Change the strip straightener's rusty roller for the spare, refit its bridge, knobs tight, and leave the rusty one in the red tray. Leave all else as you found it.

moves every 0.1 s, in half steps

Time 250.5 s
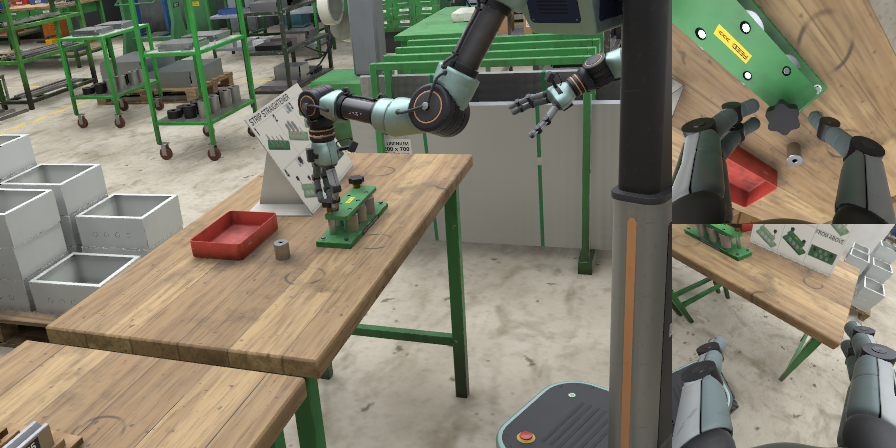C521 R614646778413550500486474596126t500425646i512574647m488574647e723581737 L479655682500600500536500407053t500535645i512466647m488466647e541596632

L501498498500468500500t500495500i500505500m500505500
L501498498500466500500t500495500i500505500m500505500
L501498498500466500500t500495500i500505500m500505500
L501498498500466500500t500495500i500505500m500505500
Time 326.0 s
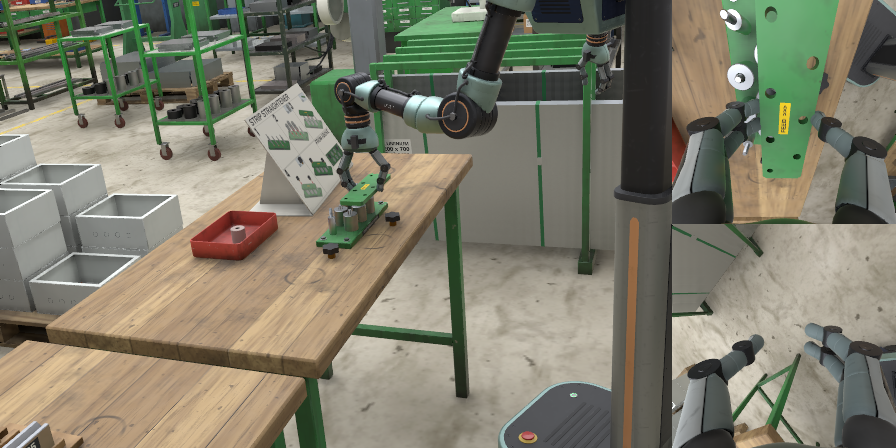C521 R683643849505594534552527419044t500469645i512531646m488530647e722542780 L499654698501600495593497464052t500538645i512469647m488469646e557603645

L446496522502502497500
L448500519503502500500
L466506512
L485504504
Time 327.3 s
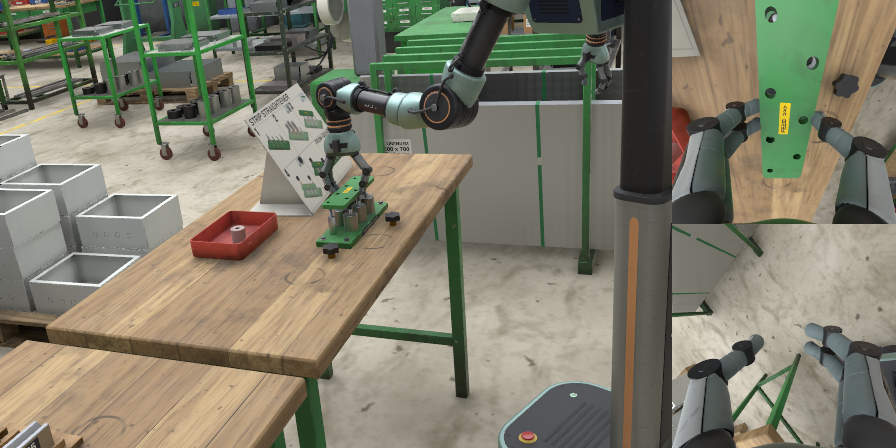C521 R682643849505594534552527419044t500469645i512531646m488530647e722542780 L490656701502600496593497463052t500538645i512469647m488469646e549599651

L501492498
hold
L500496497
L501500496
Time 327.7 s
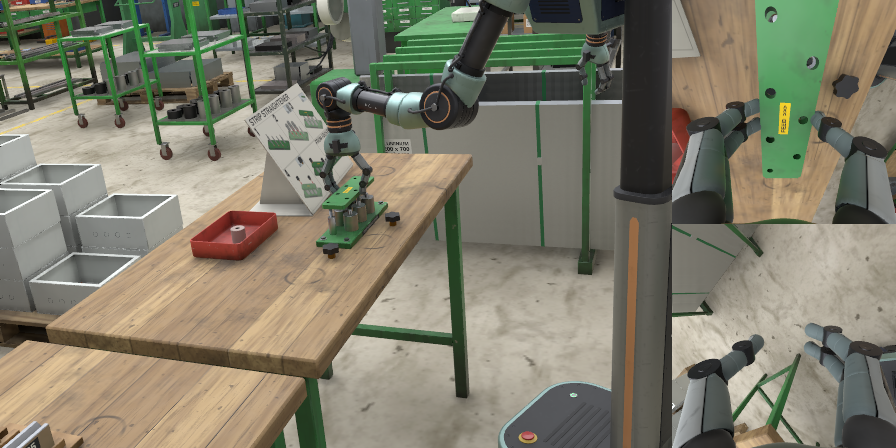C521 R682643849505594534552527419044t500469645i512531646m488530647e722542780 L489656702502600496593497463052t500538645i512469647m488469646e549599651

L502502497
L502504497
L502504497
L502508497501500498500
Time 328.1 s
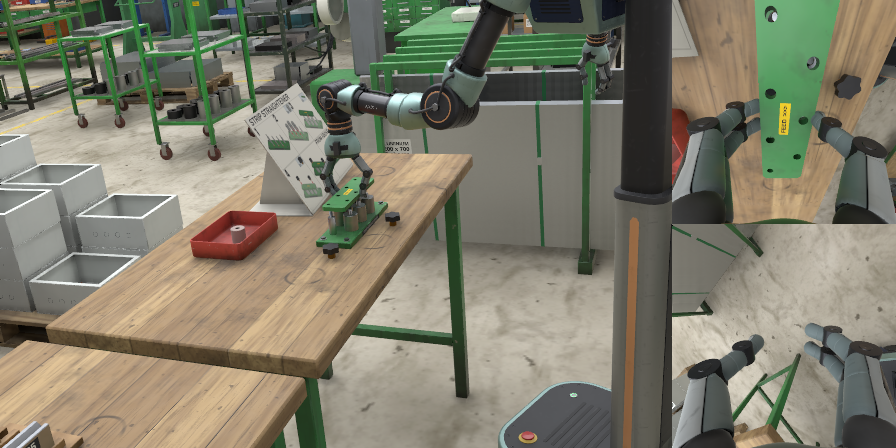C521 R683643849505594534552527419044t500469645i512531646m488530647e722542780 L490658701501600496593497463052t500538645i512469647m488469646e549599651

L502512497
L500494497500500500500m500524492
hold
L501496498
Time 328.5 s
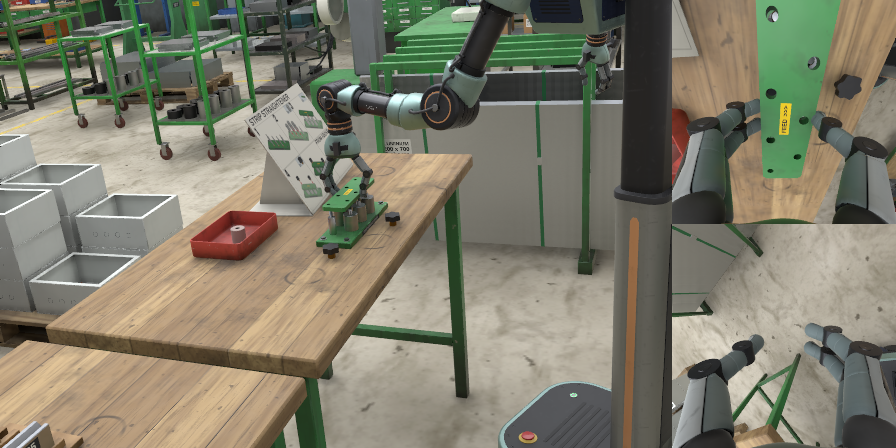C521 R682643849505594534552527419044t500469645i512531646m488530647e722542780 L489658701501600497593498463052t500538645i512470646m488470646e549599651

hold
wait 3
L502500497
L501504496
L501510496500500497500
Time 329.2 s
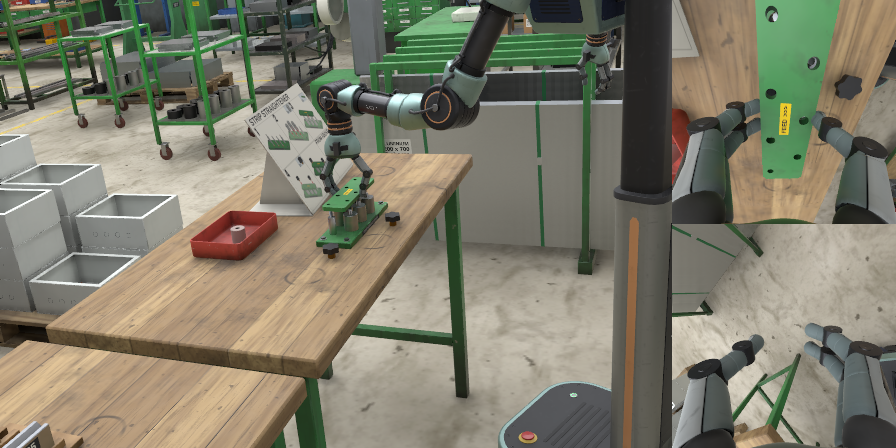C521 R682643849505594534552527419044t500469645i512531646m488530647e722542780 L489658702501600497593498463052t500538645i512470646m488470646e549599651

L501514496
L498494499500500500500
L500494497
hold
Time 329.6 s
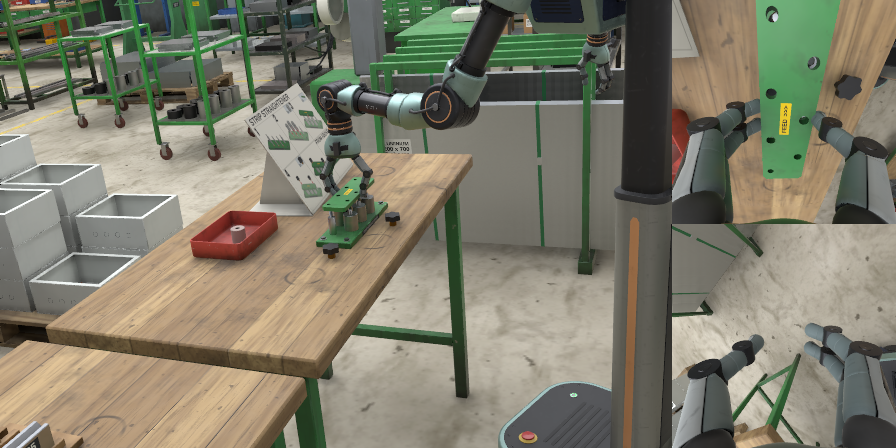C521 R683643849505594534552527419044t500469645i512531646m488530647e722542780 L489658702501600497593498463052t500539645i512470646m488470646e549599651

hold
hold
hold
hold
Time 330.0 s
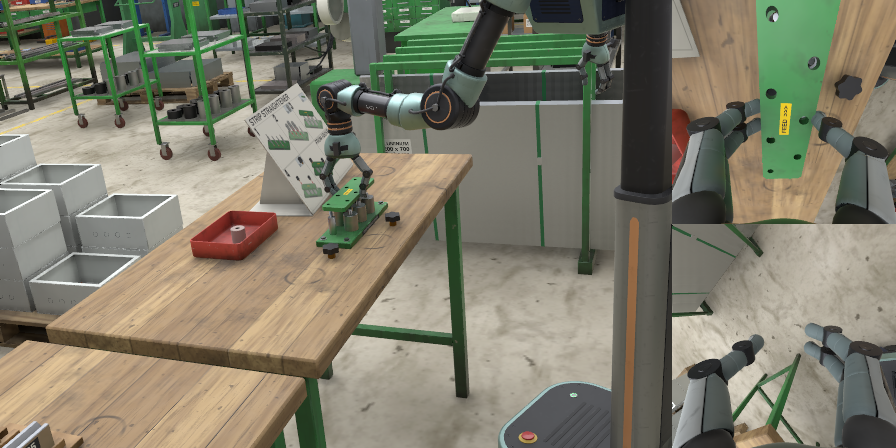C521 R683643849505594534552527419044t500469645i512531646m488530647e722542780 L489658702501600497593498463052t500539645i512470646m488470646e549599651

L501500496500500497500
L501504496
L502508494
L502514494
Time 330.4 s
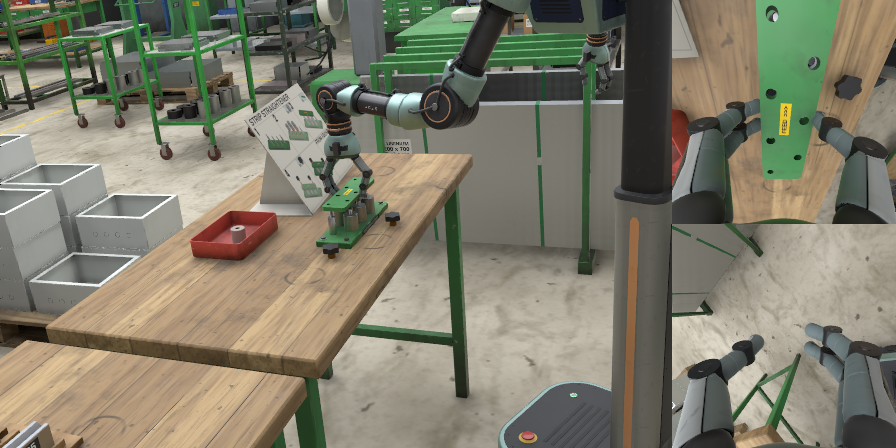C521 R683643849505594534552527419044t500469645i512531646m488530647e722542780 L489658702502600497593498463052t500539645i512470646m488470645e549599651

L501518496
L498496499500500500500m500522494
L501494496
hold
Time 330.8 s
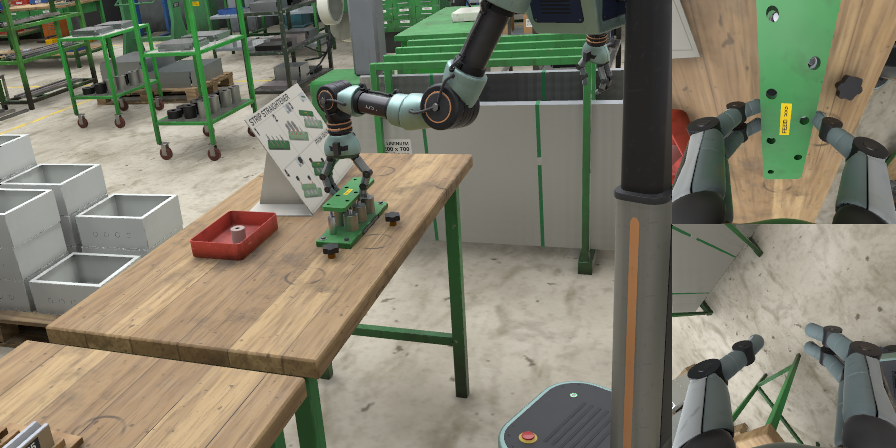C521 R682643849505594534552527419044t500469645i512531646m488530647e722542780 L489658702501600497593498463052t500539645i512470646m488470645e549599651

hold
hold
hold
L501496496498500499500
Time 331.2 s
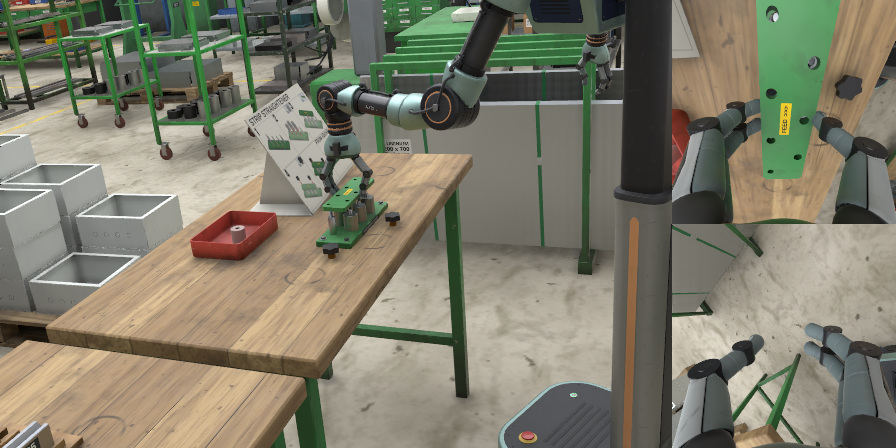C521 R683643849505594534552527419044t500469645i512531646m488530647e722542780 L489658702501600497593498463052t500539645i512470646m488470646e549599651

L501494496
L501492496
L504488498500500497500
L506486499499500494500
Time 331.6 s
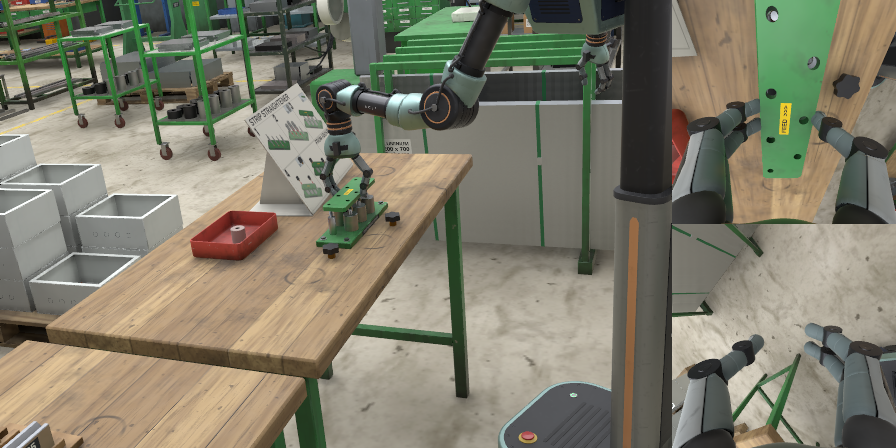C521 R682643849505594534552527419044t500469645i512531646m488530647e722542780 L490657701503600496593496463052t500539645i512470647m488469646e549599651

L504486501
hold
L501490498500500500500
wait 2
L501492498
hold
L501496498
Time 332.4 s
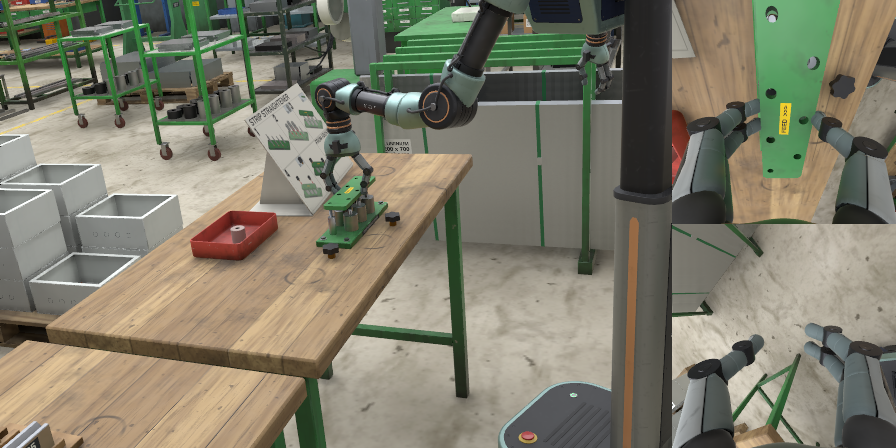C521 R682643849505594534552527419044t500469645i512531646m488530647e722541780 L490657701504600496593495463052t500538645i512470647m488469646e548599651

L501502498499500502500
L501506498
L501504498
L502504497
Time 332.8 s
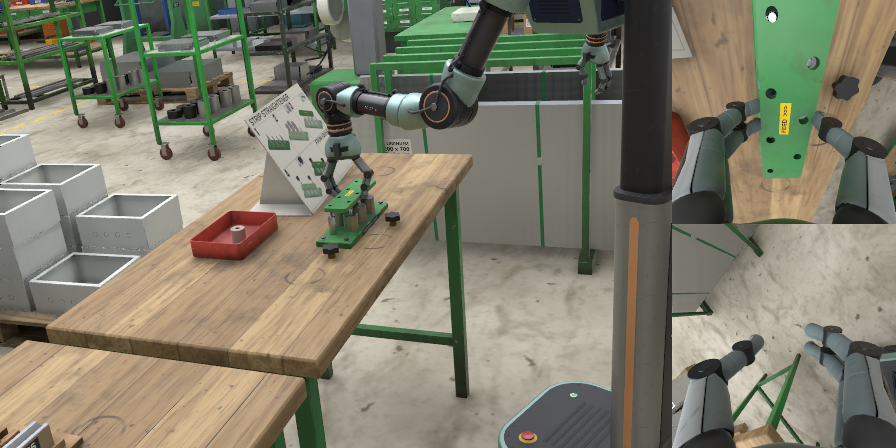C521 R682643849505594534552527419044t500469645i512531646m488530647e722541780 L490659702504600495593495463052t500538645i512470647m488469646e549599652

L502504497
L502504497
L501504498
L501504498
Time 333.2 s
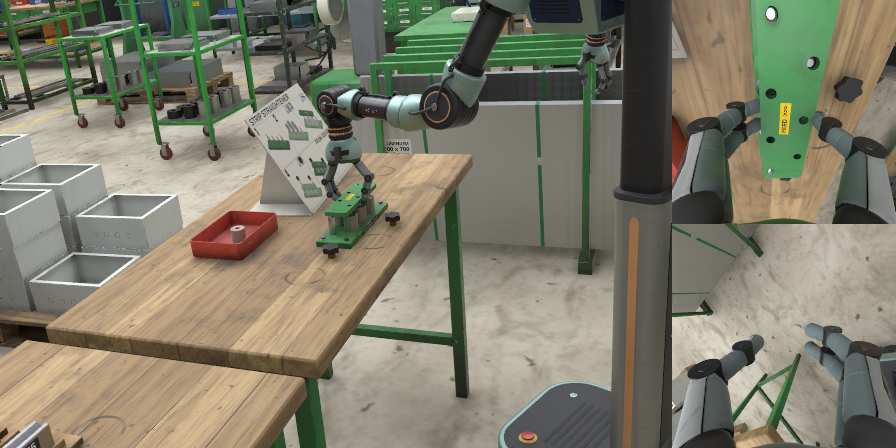C521 R682643849505594534552527419044t500469645i512531646m488530647e722541780 L490661702504600495593495463052t500538645i512469647m488469646e549599652

L500504497
L501506498
L501504498
hold
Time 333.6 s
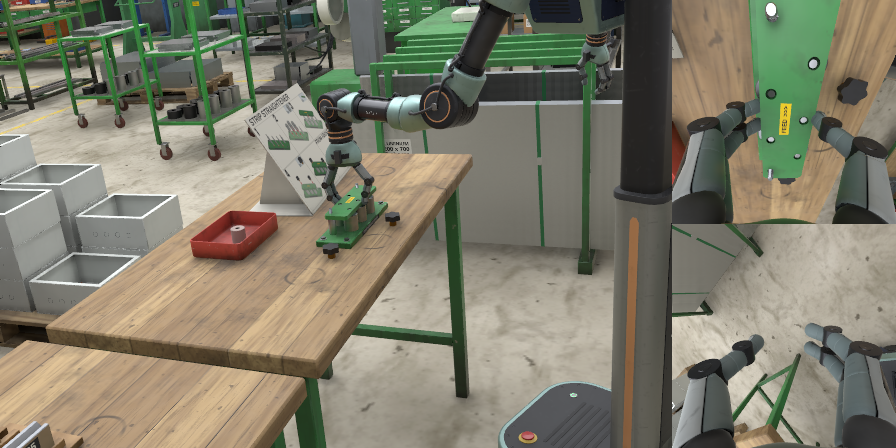C521 R682643849505594534552527419044t500469645i512531646m488530647e722542780 L490663702503600495593495463052t500539645i512470647m488469646e549599652

hold
hold
L500494497500500500500
hold
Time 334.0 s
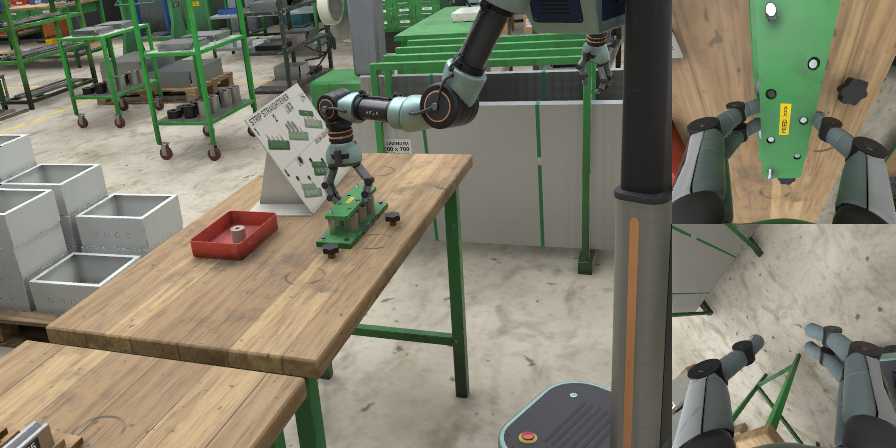C521 R682643849505594534552527419044t500469645i512531646m488530647e722542780 L490663702503600495593495463052t500538645i512470647m488469646e549599652

hold
hold
L501492498
hold
hold
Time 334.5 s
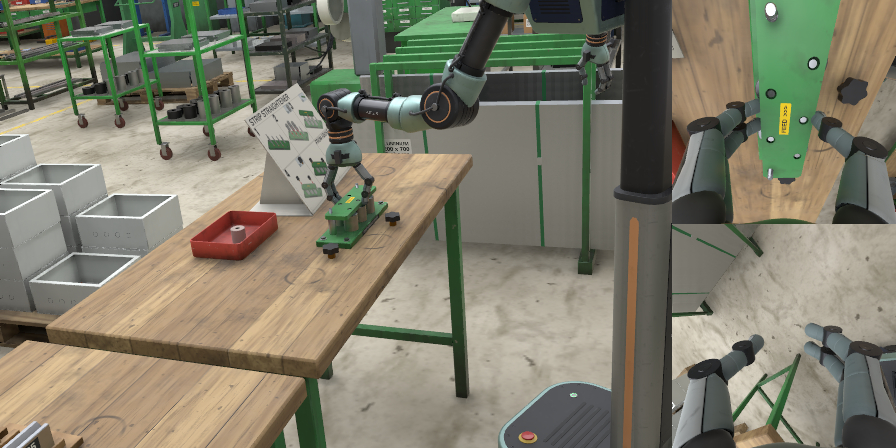C521 R682643849505594534552527419044t500469645i512531646m488530647e722542780 L490663702503600495593495463052t500538645i512470647m488469646e549599652

hold
L501494498i500521494m500522494
L501502498500498500500t500486498i500510498m500511498
L501504498t500501500i500500501m500500501
L502504497500498500500t500502500i500498500m500498500
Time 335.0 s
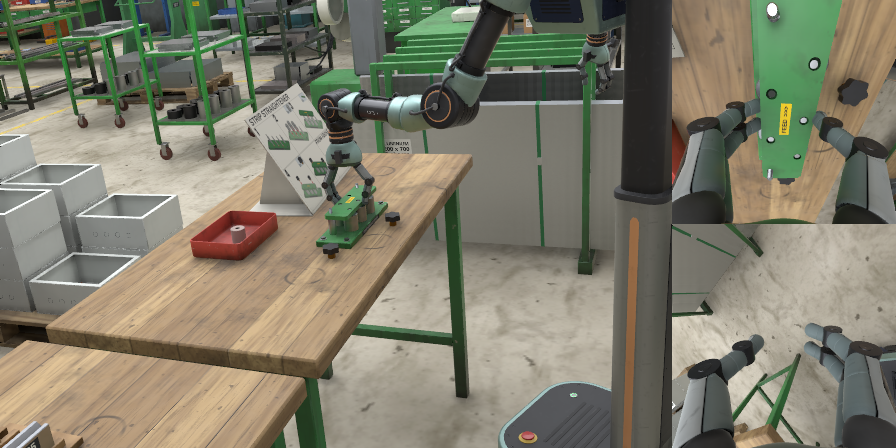C521 R683643849505594534552527419044t500469645i512531646m488530647e722542780 L490663702503600496593496464055t500540645i512469647m488468646e549599653

L502504497500496500500t500502500i500497500m500497500
Lt500503500i500496500m500497500
L500498497500496500500t500507500i500489500m500490500
Lt500507500i500490500m500491500
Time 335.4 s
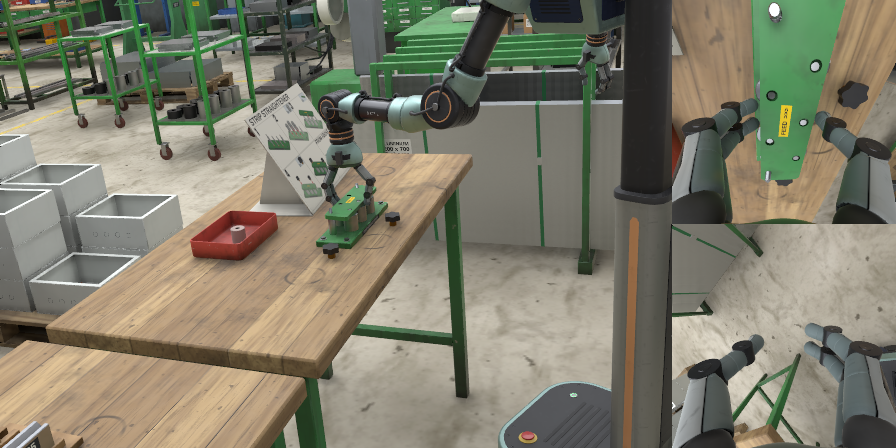C521 R682643849505594534552527419044t500469645i512531646m488530647e722542780 L490664702503600495594496467067t500545645i512461647m488462646e549599653

L501494496500498500500t500503500i500493499
L501484496t500498500
L504468495501502498500
L520446493t500497500
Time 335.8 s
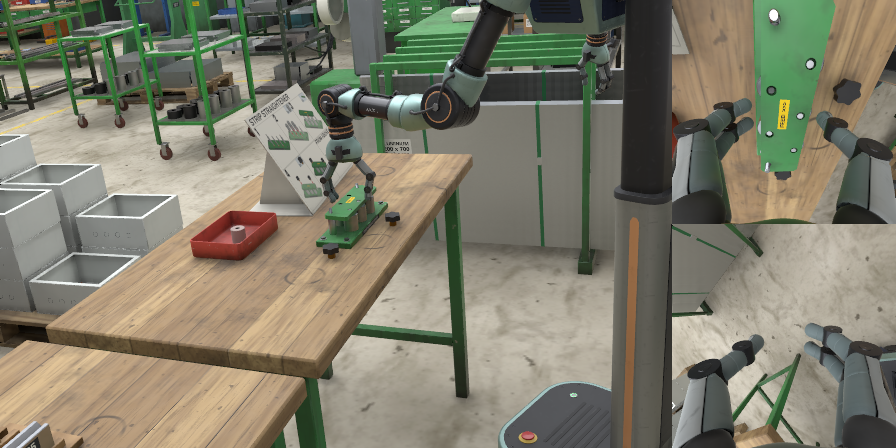C521 R683643849505594534552527419044t500469645i512531646m488530647e722542780 L491659701503600496594496466071t500545645i512457646m488457646e549599652

L545436487502500501500
L583450480503492502500
L608478474505484504500
L602526474505480504500
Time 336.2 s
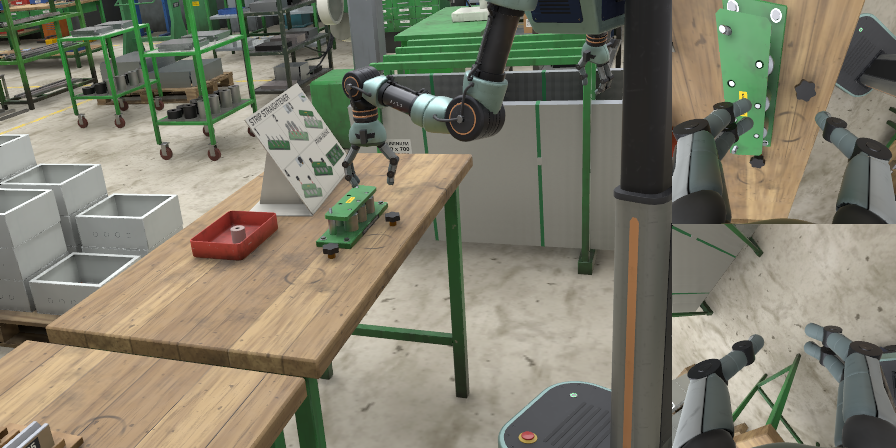C521 R683643849505594534552527419044t500469645i512531646m488530647e722542780 L508651698500600499596499473070t500544645i512457646m488457646e561604644

L577562481503480502500
L541572489503484500500
L514560495501490498500
L500534497
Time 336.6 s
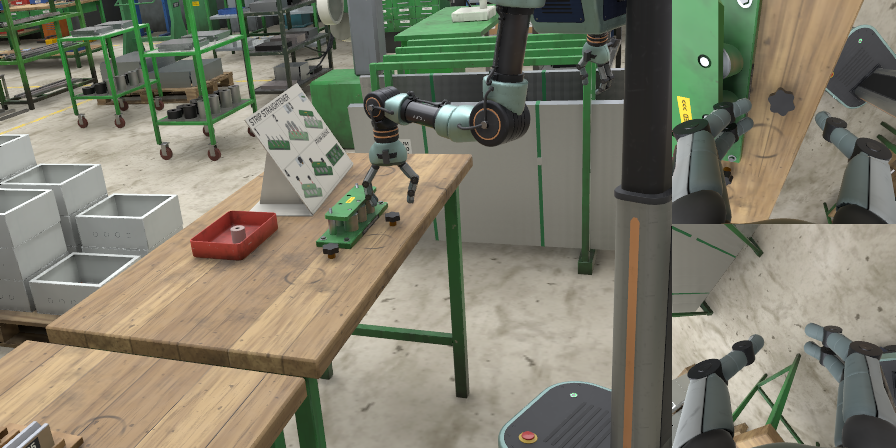C521 R683643849505594534552527419044t500469645i512531646m488530647e722542780 L516664696500600500598500482070t500544645i512457646m488457646e572607640

L500512497
hold
hold
hold
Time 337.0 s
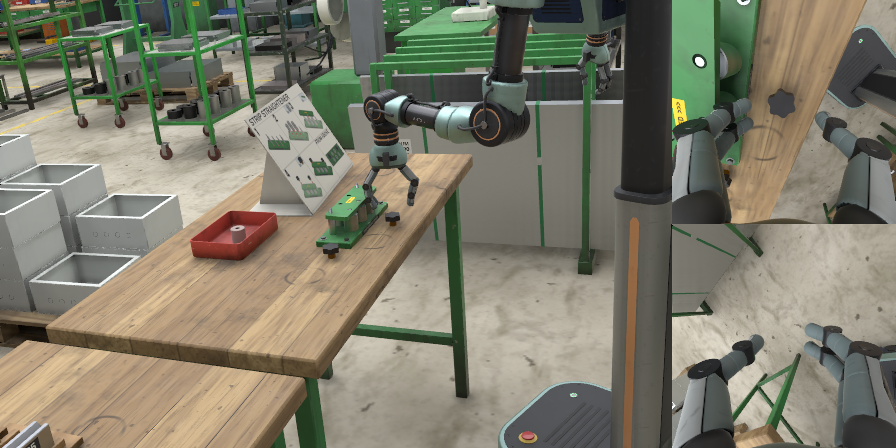C521 R683643849505594534552527419044t500469645i512531646m488530647e722542780 L516665696500600500598500482070t500544645i512457646m488457646e572607640

hold
hold
hold
hold
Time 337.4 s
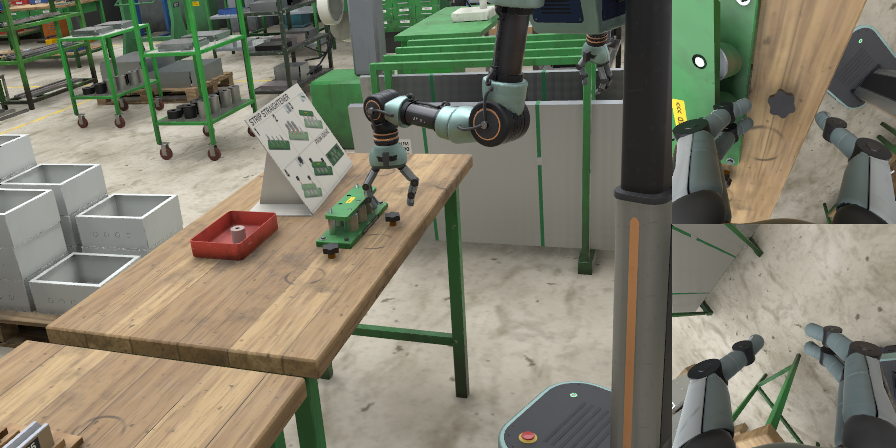C521 R683643849505594534552527419044t500469645i512531646m488530647e722542780 L516665696500600500598500482070t500544645i512457646m488457646e572607640

hold
L498500496
hold
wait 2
L500500497500480500500t500495500i500505500m500505500
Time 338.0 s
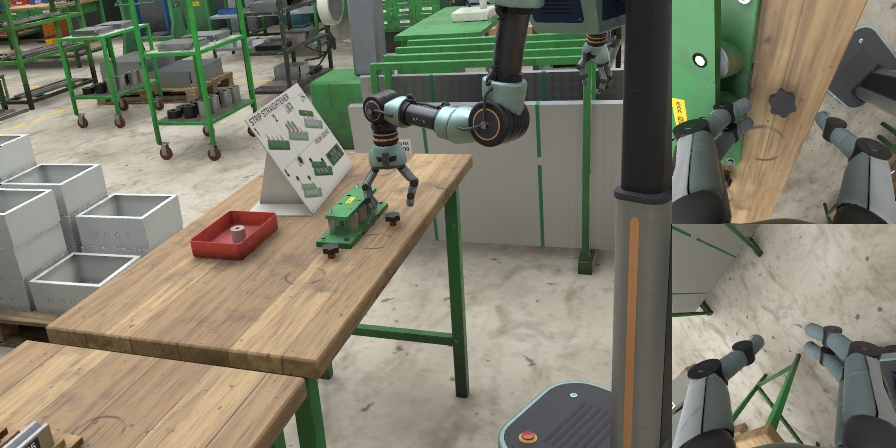C521 R683643849505594534552527419044t500469645i512531646m488530647e722542780 L515665696500600500598500482070t500544645i512457646m488457646e572607640

L500502497500460500500
L498502499500444500500t500495500i500505500m500505500
L498504499500434500500t500495500i500505500m500505500
L498504499500428500500t500495500i500505500m500505500
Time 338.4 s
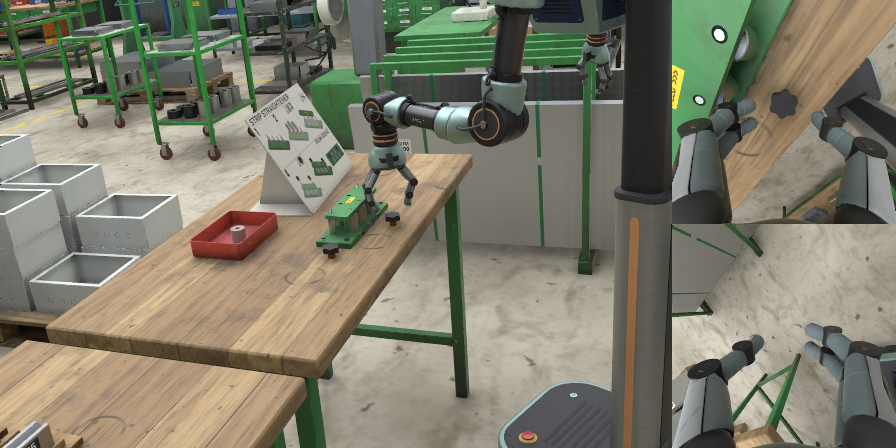C521 R683643849505594534552527419044t500469645i512531646m488530647e722542780 L515666696500600500598500519059t500539645i512462646m488462646e572607640

L498504499500426500500t500496500i500505500
L498504499499426502500t500493499i500505500m500505500
L498506499499426502500t500498500i500502500m500502500
L500510497502428501500t500492498i500506499m500506499
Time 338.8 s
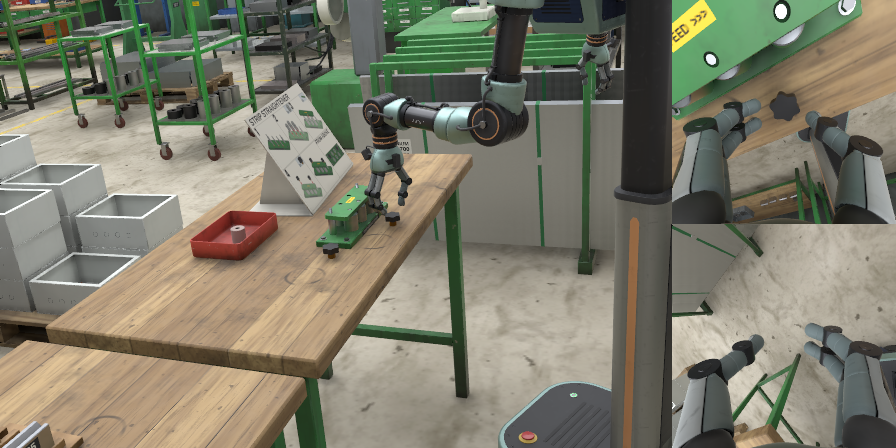C521 R683643849505594534552527419044t500469645i512531646m488530647e722542780 L515667696500600499575500566048t500532645i512467646m488467646e572607641

L498516496502434501500t500502500i500499500m500499500
L498528496500456500500t500502501i500499501
L500536497500482500500
L501526498i500499500
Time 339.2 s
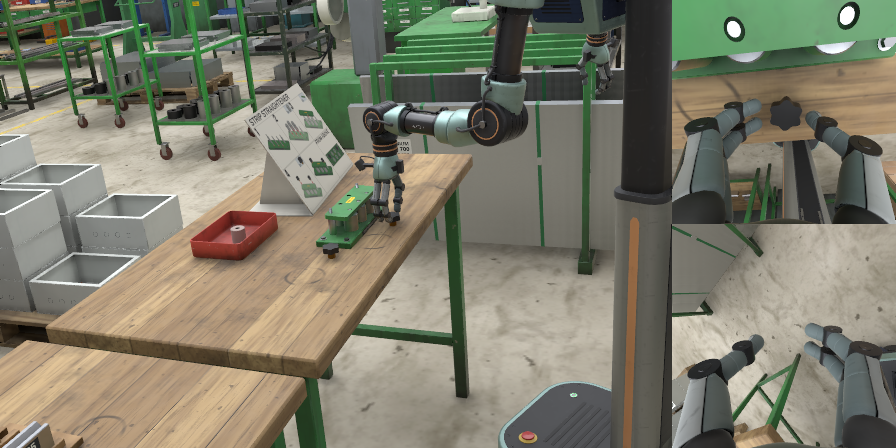C521 R683643849505594534552527419044t500469645i512531646m488530647e722542780 L515673696500600500550500586049t500533645i512467647m488467646e571607641

hold
hold
hold
Lt500495500i500505500m500505500
hold
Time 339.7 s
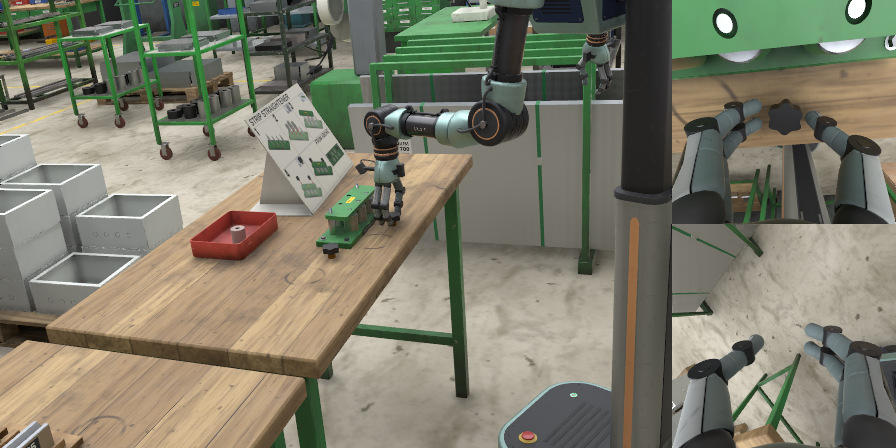C521 R683643849505594534552527419044t500469645i512531646m488530647e722542780 L515674696500600500551500586046t500532646i512469646m488469646e572607641

Lt500494500
Lt500494499i500505500m500505500
Lt500494499i500505500m500505500
Lt500495500i500505500
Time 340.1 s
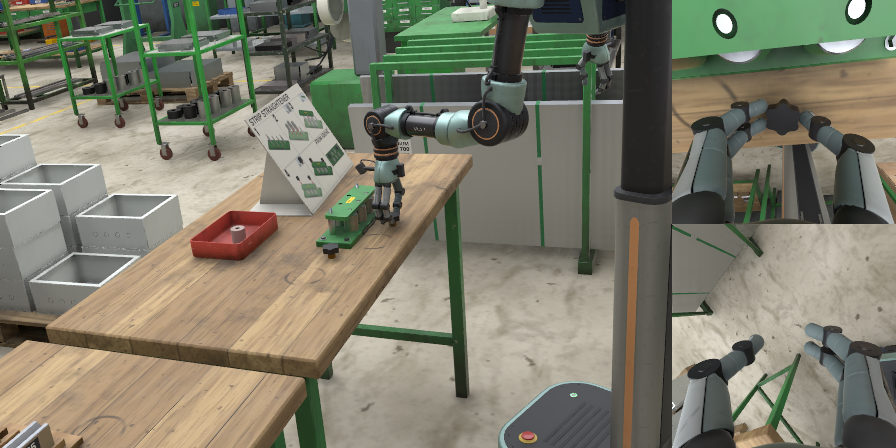C521 R683643849505594534552527419044t500469645i512531646m488530647e722542780 L515674696500600500551500586034t500525645i512475646m488474646e572607641

Lt500496500i500505500m500504500
Lt500499500i500501500m500501500
Lt500495498i500503499m500504499
Lt500489496i500507498m500508498
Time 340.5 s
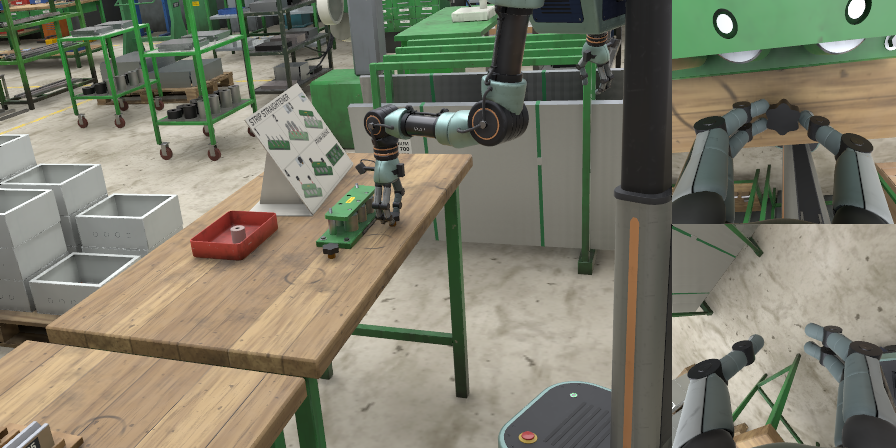C521 R683643849505594534552527419044t500469645i512531646m488530647e722542780 L515674696500600500551500586032t500524645i512476647m488475646e572607641

Lt500486495i500510497m500510497
Li500510497m500510497
L500490497t500487496i500511497m500511497
L500474497
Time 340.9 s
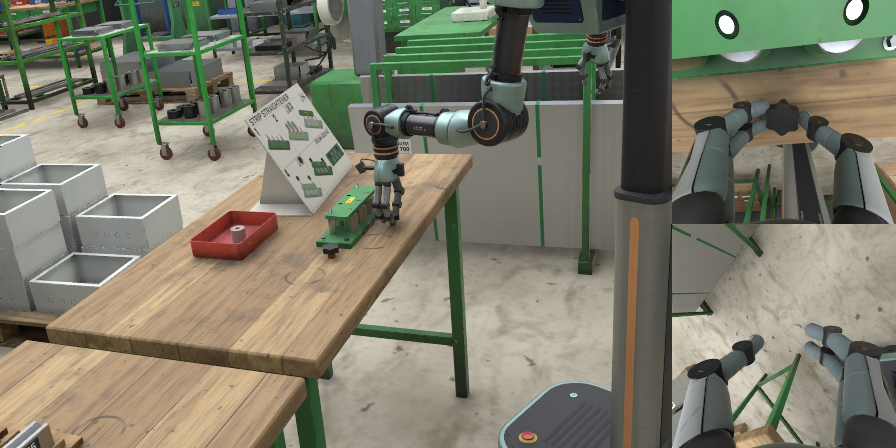C521 R683643849505594534552527419044t500469645i512531646m488530647e722542780 L515673696500600500551500586030t500523645i512476646m488476646e572607641

L500446497500494500500
L500416497500488500500
L491400508500468500500
L478404526500442500500
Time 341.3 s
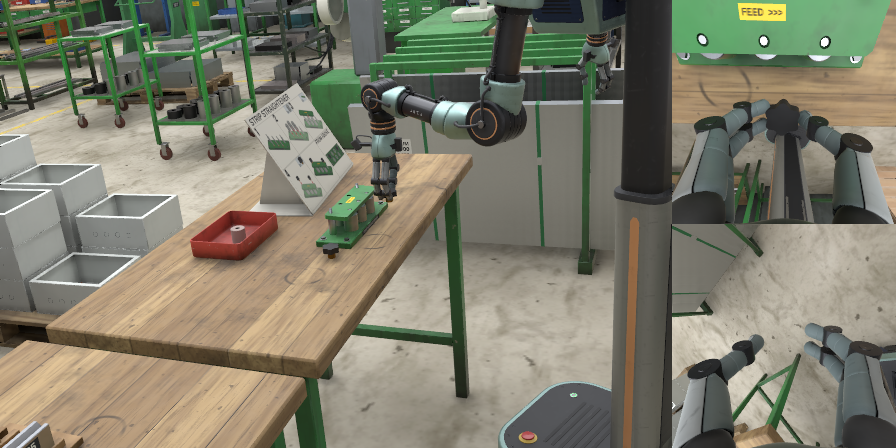C521 R683643849505594534552527419044t500469645i512531646m488530647e722542780 L514656698499600500536500593030t500523645i512477646m488476646e571607641

L460426553500424500500
L442458577501418498500
L431486591500420497500
L431496591498424499500
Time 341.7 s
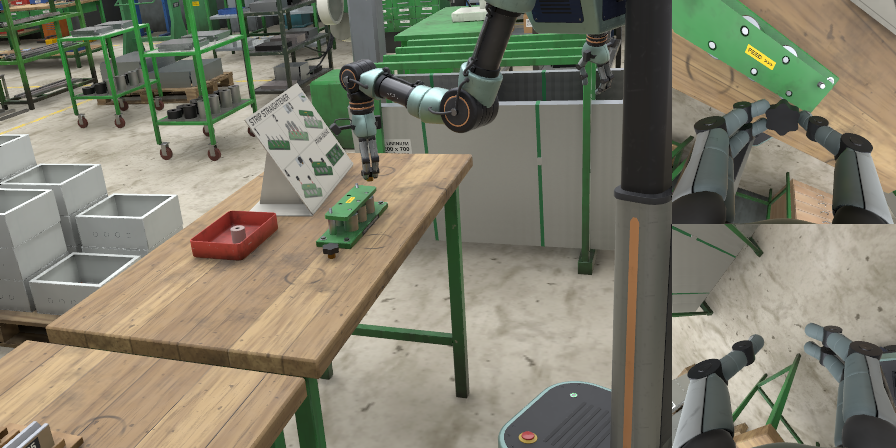C521 R683643849505594534552527419044t500469645i512531646m488530647e722542780 L501649714501600500480501598030t500523645i512477646m488476646e559602656

L443504575499438502500
L467516543502460501500
L487520518502480501500
hold
